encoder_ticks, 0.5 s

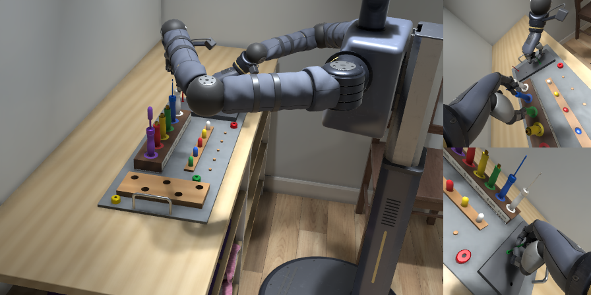R joints 61 52 -77 114 -138 52 -137, 538 -136 63, 11 6 -99, 87 47 13, 0, tips 17 35 107, 19 53 109, 7 43 74, -10 40 66, -21 40 59. L joints 87 38 -78 91 98 -65 -22, 571 84 209, 4 2 -100, -32 95 0, 40, tips 15 -19 124, 24 -74 125, 6 -75 125, -10 -41 66, -21 -39 59. Torso joints 682. Base. Camera -101 1437 854, 31 -81 -50, -92 -39 5
2745,2638,1170,3349,472,2639,489,0,17,35,107,19,53,109,7,43,74,-10,40,66,-21,40,59,3034,2481,1163,3081,3164,1311,1802,40,15,-19,124,24,-74,125,6,-75,125,-10,-41,66,-21,-39,59,682,0,0,2048

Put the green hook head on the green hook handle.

2775,2642,1182,3366,509,2668,482,0,18,39,105,20,49,106,7,43,68,-10,40,61,-20,40,56,2988,2693,1093,3431,2777,1339,2451,40,15,-19,124,24,-74,125,6,-75,125,-10,-41,66,-21,-39,59,682,0,0,2048
